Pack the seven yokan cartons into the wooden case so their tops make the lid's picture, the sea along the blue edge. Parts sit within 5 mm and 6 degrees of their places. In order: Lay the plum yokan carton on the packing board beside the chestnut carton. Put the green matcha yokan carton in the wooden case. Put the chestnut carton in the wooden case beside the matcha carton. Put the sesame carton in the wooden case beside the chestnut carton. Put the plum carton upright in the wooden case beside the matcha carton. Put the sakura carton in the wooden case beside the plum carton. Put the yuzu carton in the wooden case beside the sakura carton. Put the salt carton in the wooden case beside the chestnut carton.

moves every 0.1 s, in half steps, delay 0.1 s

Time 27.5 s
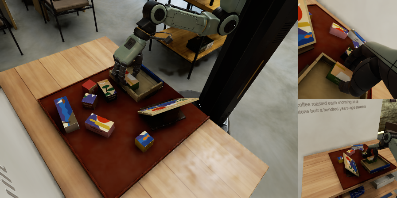C548 R491632393499600498427497432038t519528648i530586649m509585650r487552567e589591451

R500498500t500499500i500501500m500501500
R500494500
R500476500i500501500m500501500
R496460497500504500500t500500499i500501500m500501500
R481466485500514500500t500496500i500504500m500503500r500499501
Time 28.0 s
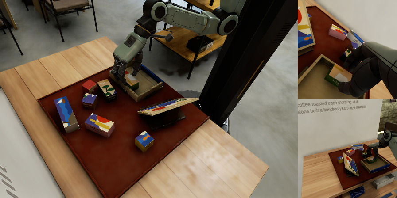C548 R491628393499600498426497432041t519526648i531587650m508587650r487552567e589591451

R465478470502526499500m500504500r500498505
R448490454502540499500i500502500r500497508
R435496440502550499500r500497508
R431498436500554500500r500499506
R428498435500556500500r500500504
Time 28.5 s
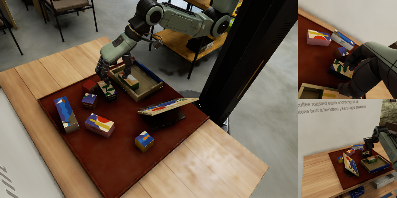C548 R476624380499600499406499467048t519522649i531590650m508591650r487548577e574588440

R428498435500556500500
R430498439500552500500r500500502
R438500446501546502500
R456502459501536502500
R475502477500522500500
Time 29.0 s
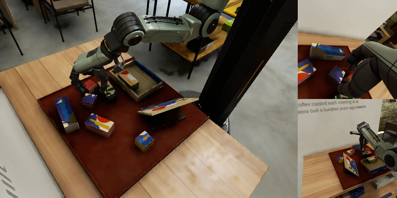C548 R458624365500600500401500513049t519522649i531590650m508591650r487549580e555578421

R489500492
R497500499
hold
hold
R500502500
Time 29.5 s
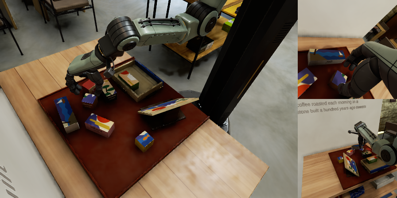C548 R457624364500600499401500516049t519522649i531590650m508591650r487549580e553577419

hold
Re500488500
Re500476500
Re502472499
Re503470501
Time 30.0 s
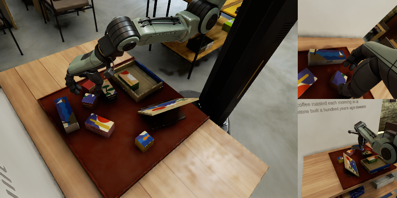C548 R457624364500600500401500516049t519522649i531590650m508591650r487549580e553574419

R500502500e502466499
Re500462500
Re500462500
Re499462498
Re499464498
